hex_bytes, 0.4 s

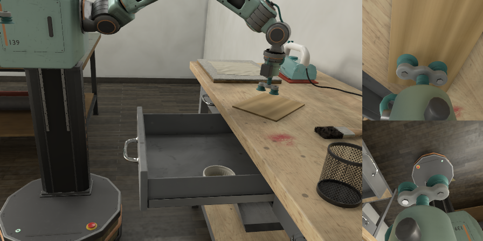R -432 107 760, 0 100 0, -99 0 -15, 40. L 308 312 984, -1 100 0, 74 1 -67, 0. Camera 1264, 2 40 91, 100 -6 0

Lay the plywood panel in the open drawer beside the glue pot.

80080080080080080000085B8859D4800800800FFF
